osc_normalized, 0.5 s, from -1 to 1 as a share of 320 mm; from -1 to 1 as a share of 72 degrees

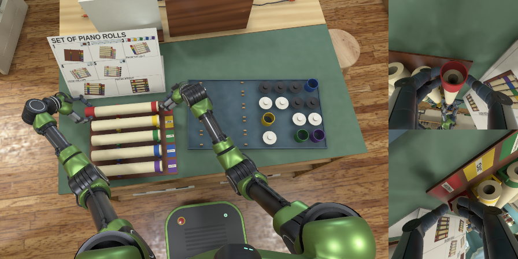R 653 122 45, 2 67 -74, -87 38 32, 17, tips 0 -18 145, 12 17 147, -12 16 147. L 651 454 46, -6 -56 -83, 100 -3 -5, 42, tips 0 30 145, 12 -29 146, -12 -28 146. Base. Camera 159 47 1194, 30 -3 -95, -12 -99 0

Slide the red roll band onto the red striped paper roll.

[0.000, 0.000, 0.000, 0.000, 0.000, 0.000, 0.72, 0.000, 0.000, 0.000, 0.000, 0.000, 0.000, 0.000, 0.000, 0.000, -0.001, -0.046, 0.000, 0.000, 0.000, 0.000, 0.57, 0.000, 0.011, 0.001, 0.000, -0.008, 0.000, 0.000, -0.008, 0.002, 0.000, 0.000, 0.000]
